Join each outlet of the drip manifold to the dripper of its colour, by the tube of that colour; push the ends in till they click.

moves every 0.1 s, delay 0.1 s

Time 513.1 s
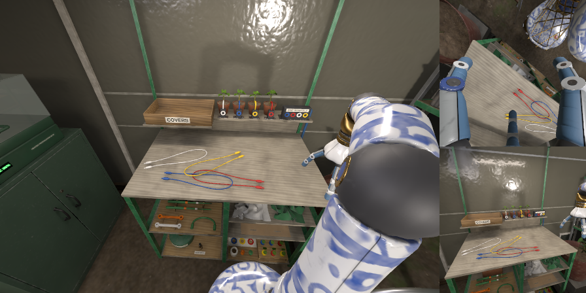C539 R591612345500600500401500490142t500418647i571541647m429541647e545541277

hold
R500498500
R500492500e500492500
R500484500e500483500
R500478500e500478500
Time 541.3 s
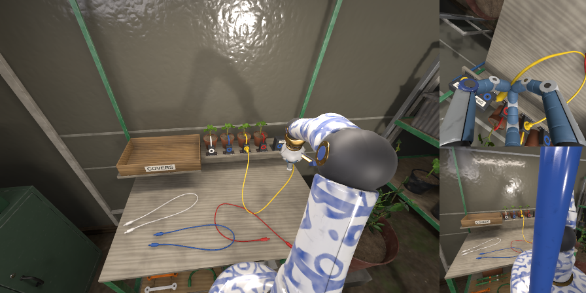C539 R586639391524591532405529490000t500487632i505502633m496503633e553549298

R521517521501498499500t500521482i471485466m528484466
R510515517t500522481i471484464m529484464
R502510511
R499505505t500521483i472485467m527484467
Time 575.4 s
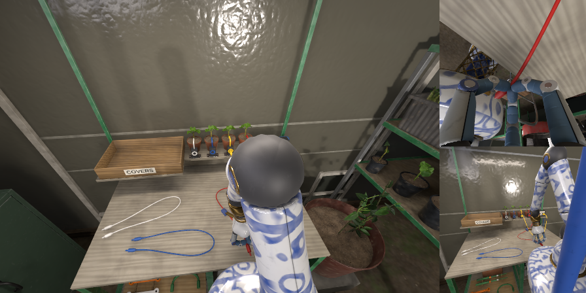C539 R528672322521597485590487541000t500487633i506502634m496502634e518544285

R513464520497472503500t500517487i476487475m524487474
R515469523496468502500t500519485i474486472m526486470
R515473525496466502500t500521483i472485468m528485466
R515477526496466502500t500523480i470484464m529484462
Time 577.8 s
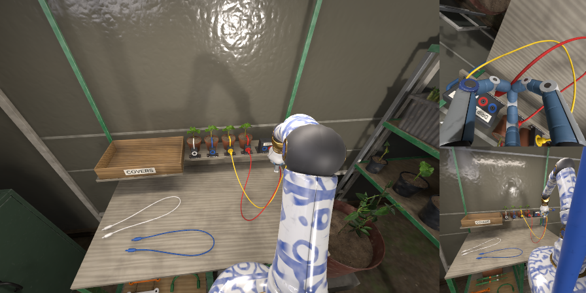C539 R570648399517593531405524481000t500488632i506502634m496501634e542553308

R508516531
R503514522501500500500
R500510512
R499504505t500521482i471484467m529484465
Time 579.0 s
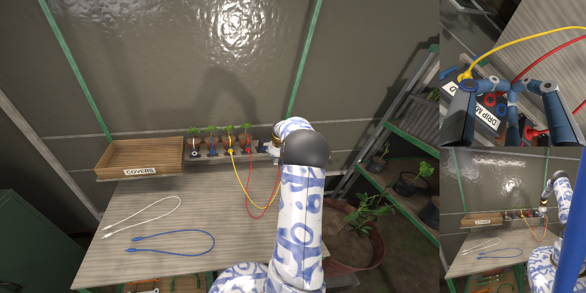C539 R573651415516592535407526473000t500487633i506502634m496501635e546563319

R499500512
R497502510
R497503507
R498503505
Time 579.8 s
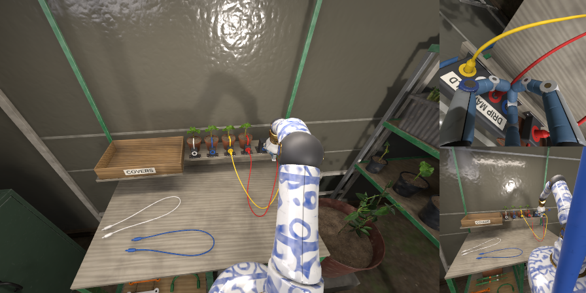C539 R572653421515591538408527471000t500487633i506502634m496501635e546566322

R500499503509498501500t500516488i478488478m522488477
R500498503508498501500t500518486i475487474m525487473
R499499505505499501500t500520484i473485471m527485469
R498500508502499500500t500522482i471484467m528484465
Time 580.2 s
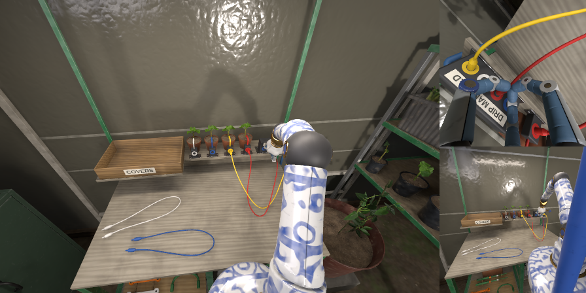C539 R571652422513587548408529472000t500487633i506502634m496501634e547564320

Rt500523480i470484463m530484461
R498499505
hold
hold
R498500507
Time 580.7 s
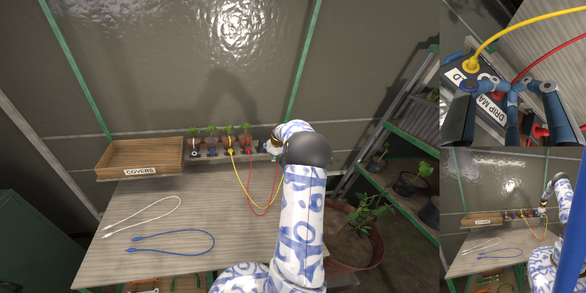C539 R571652423513587548408529472000t500488633i506502634m496501634e547564320

R497500510
R495500512
R494500512
R496499510
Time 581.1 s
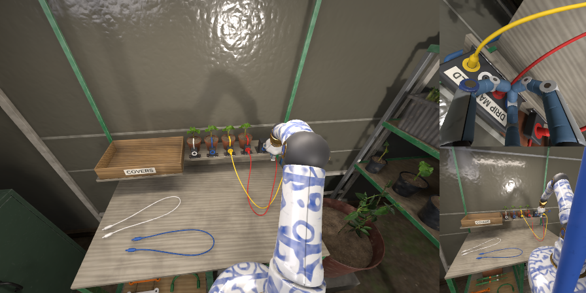C539 R571652424513587548408529473000t500488633i506502634m496501634e547565322

R497498511
R498499511501499500500
R499501512
R498502512
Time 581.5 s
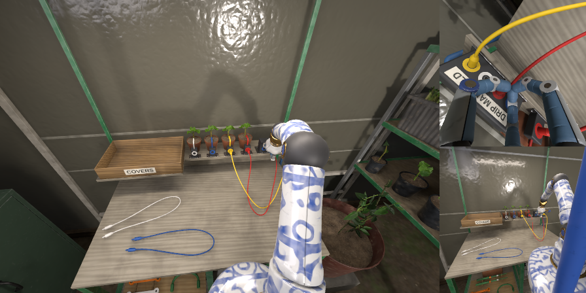C539 R571652425513587548408529473000t500488632i506503634m496502634e547566323

R496503511m530483462
R494502511
R494501511
hold
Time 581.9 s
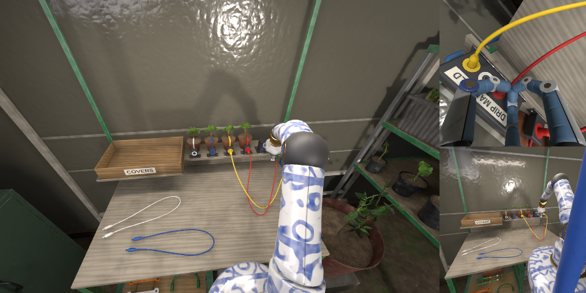C539 R571652425513587548408529473000t500488632i506502634m496502634e547565322

R497500511
R498500507
R499500503
R499500500
R500499497
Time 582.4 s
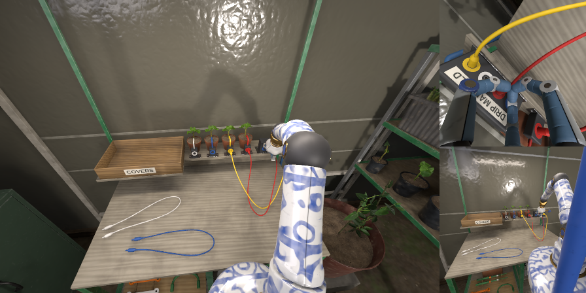C539 R571652423513586549408529473000t500488632i506502634m496501634e547564320

hold
hold
R500499499t500522481i470484464m530484463
R500499501t500514488i479489476m521489475
Rt500499497i500501493m499502493
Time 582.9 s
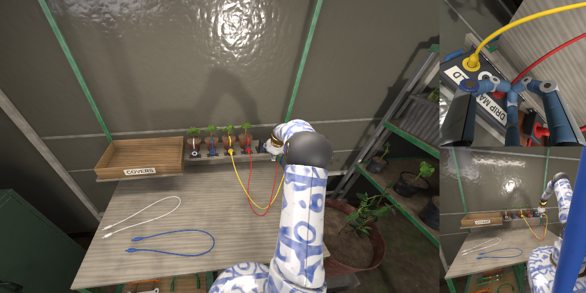C539 R571652423513587548409529472000t500488632i506502634m496501634e548564320

R500499499t500486500i517510498m482511498
R500499496t500483502i520512500m478513499e496497498
R501498492t500484503i522512502m482511502
R501496489t500494500i510506501m491505501
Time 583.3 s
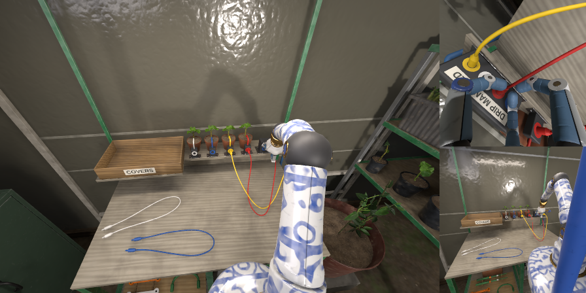C539 R571652422513586549409529472032t500474633i520511632m480511632e547563319

R502493486t500500499i502501500
R502489484
R501486482
R495485479m501500500
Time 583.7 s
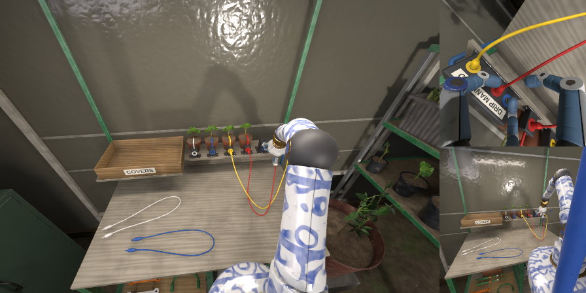C539 R572648416513586549409530472041t500472632i525515632m475514632e547558313

R487486476499499501500
R474489471498496501500
R464492468497493501500
R456494468497490502500
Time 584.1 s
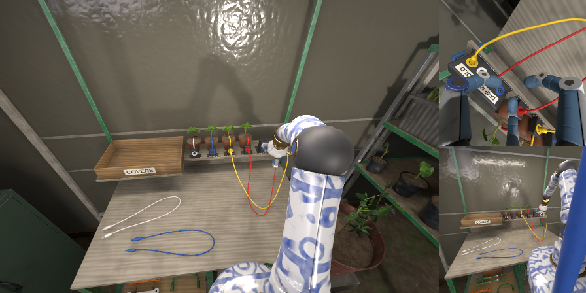C539 R564643405510587548410528468040t500472632i525514632m476514632e543549302

R451496470496488502500
R449498470495487502500
R448499471495487502500
R448501472495486502500
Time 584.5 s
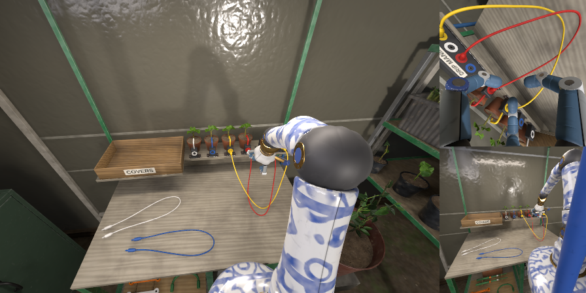C539 R542641391500589545416525452040t500472632i525514632m476514632e539544292

R447502473494485502500
R447503474494484502500
R448504475494484502500
R447504476494484501500
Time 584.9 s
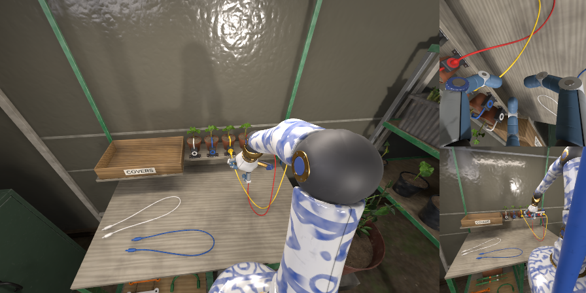C539 R519643379489592537429519432040t500472632i525514632m476514632e535542287

R447505477494484501500
R447506477494484500500
R447507477494483500500
R447508477494483500500
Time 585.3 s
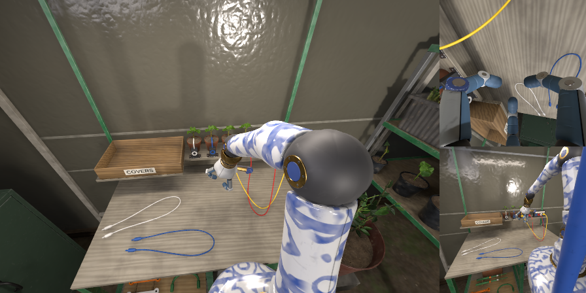C539 R495645369482595525447512416040t500472632i525514632m476514632e531543289

R448509477494484500500
R447509477495484499500e483507515
R447511478495484499500e480509517
R448512479495484499500
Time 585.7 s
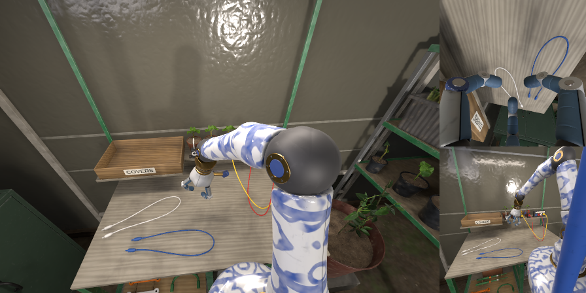C539 R472649358479597512470506405040t500472632i525514632m476514632e525546295

R449513479495485498500
R448515478496485498500
R448517478496486498500
R448519479496486498500
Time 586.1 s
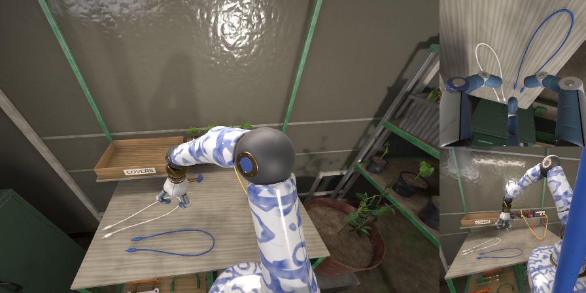C539 R449656349481598501493499400040t500472632i525514632m476514632e513554305

R449521480497487498500
R450524480497488498500
R452528480498489498500
R456533482498491499500
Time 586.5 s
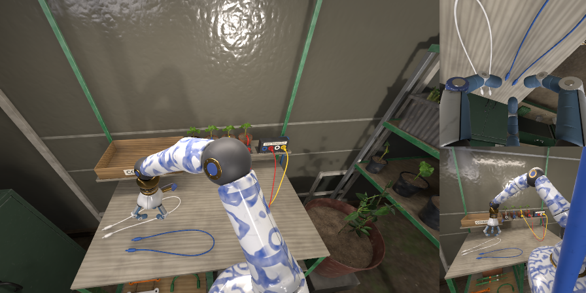C539 R427666340486599492512493401040t500472632i525514632m476514632e497567312

R462536485499493499500
R473536490500496500500
R484533494
R493524497
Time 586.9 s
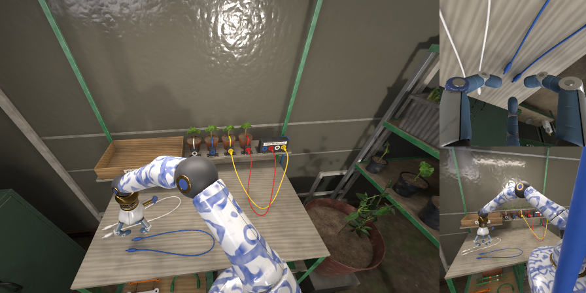C539 R412681333489599489521491403040t500472632i525514632m476514632e485580314

R497516500
R500508500
hold
R501500500
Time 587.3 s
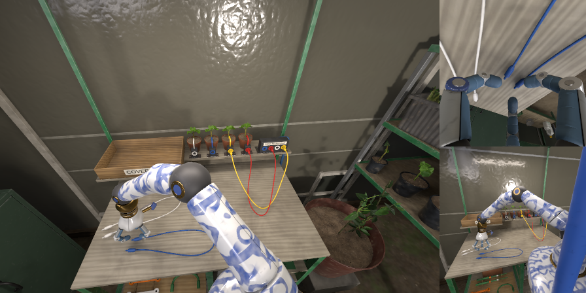C539 R411688333488599489521492402040t500472632i525514632m476514632e483583315

hold
R501502501t500503500i498499500m502499500
R504512501499501500500t500505500i496498500m504498500
R508524501499502500500m504498500
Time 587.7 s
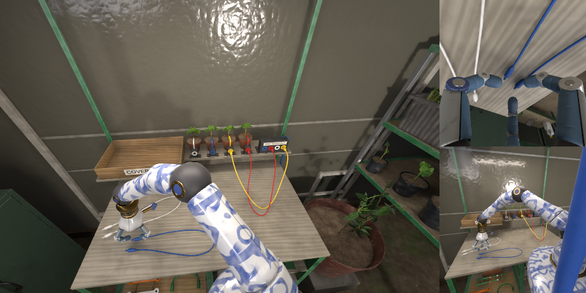C539 R411689333488599489520492402038t500473632i524514632m477513632e483584316

R507528500t500503500i496498500m504498500e496510503
R505525500500501500500t500503500i496498500m504498500
R503518500i496498500m504498500
R501510500t500503500i496498500m504497500
